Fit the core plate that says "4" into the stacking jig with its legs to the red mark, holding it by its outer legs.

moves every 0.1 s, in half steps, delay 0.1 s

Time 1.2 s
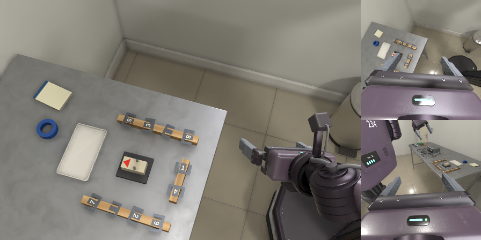C564 R630673408439522424421495561110e746670432 L542665320479575563597524504110e606654236

R501462498e498464499 L503464499e500464500
R501460498e500460500 L503460499e500460500
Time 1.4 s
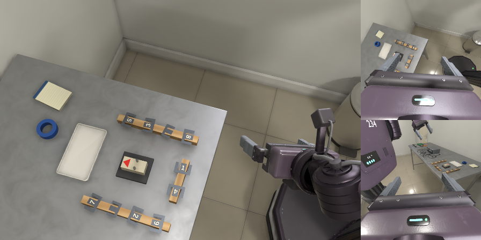C564 R630669408439522424421495561110e746666432 L542661320479575563597524504110e606650236

R503460499e500462500 L501462498e500462500
R503462497e500464500 L502462496e500464500
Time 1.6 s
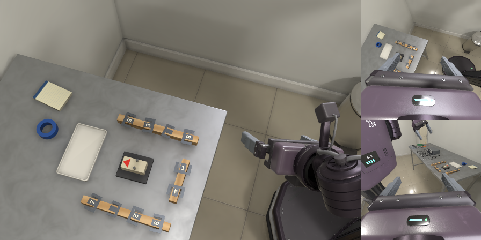C564 R630665408439522424421495561110e746662432 L542657320479575563597524504110e606645236

R502464496e500464500 L503462497e500464500
R501466498e498466499 L503466499e500466500
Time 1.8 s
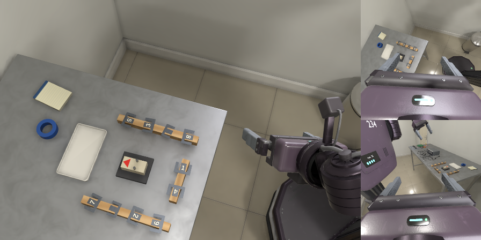C564 R630661408439522424421495561110e746658432 L542652320479575563597524504110e606641236

R503470499e498464499 L503472499e502468501
R503480499e501470498 L503480499e504476500
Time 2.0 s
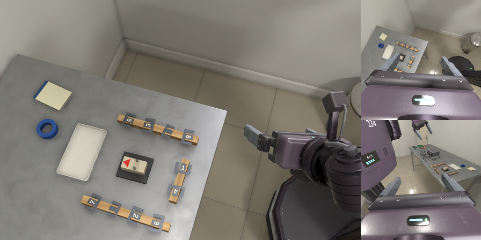C564 R630657408439522424421495561110e746654432 L542649320479575563597524504110e606637236

hold
hold
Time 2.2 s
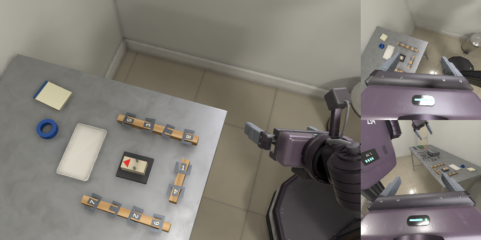C564 R630656408439522424421495561110e746650432 L542647320479575563597524504110e607634236

L501498498
hold
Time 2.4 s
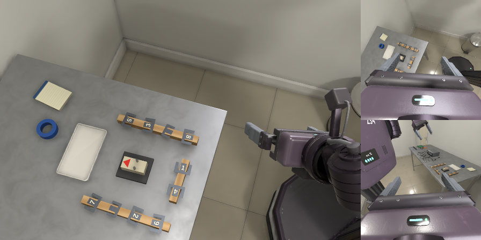C564 R630656408439522424421495561110e746650432 L542647320479575563597524504110e607634236

hold
L491504511501496503460
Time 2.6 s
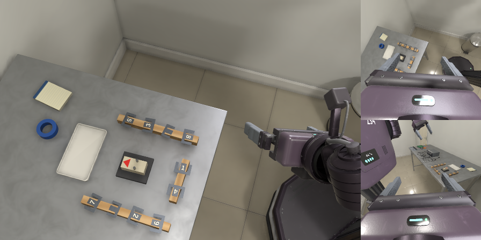C564 R630656408439522424421495561110e746650432 L542647320479575563597524504110e607634236

L478512528500492504500
L459522548502488505500
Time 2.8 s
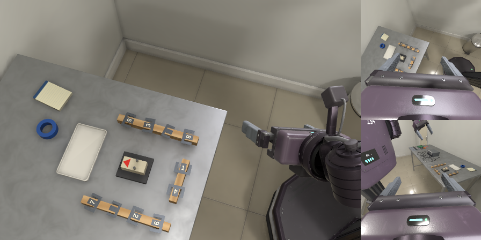C564 R630655408439522424421495561110e746650432 L540648322476574563597525506110e606635236

L444532563501484507500
L436536571503480510500
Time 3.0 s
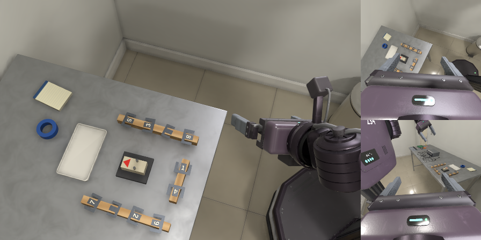C564 R630655408439522424421495561110e746650432 L535651328472574562596527511108e601634236

L434536572504478512500e422490516
L436538571504478512500e416488522
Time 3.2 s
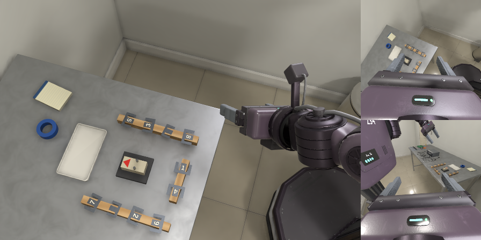C564 R630656408439522424421495561110e746650432 L527656336465572559593530519079e593632237

Re500500500 L436538571504476512500e414482530
L435538570505476513500e408480540
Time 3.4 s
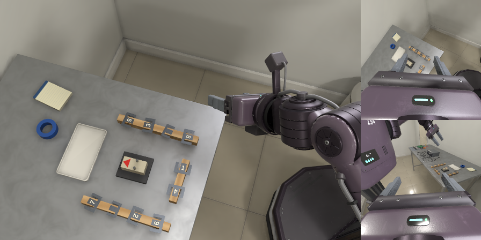C564 R629656408439522424421495561110e746650432 L519661344457570557590534526070e584631240

L433538570506474511500e409484549
L433542568506472511500e404492560
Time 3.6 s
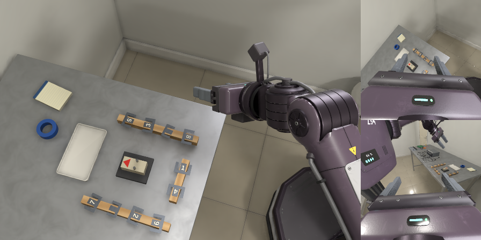C564 R630655408439522424421495561110e746650432 L512665353449567554586537535070e574629244

L434544566507470514500
L435544564508468516500
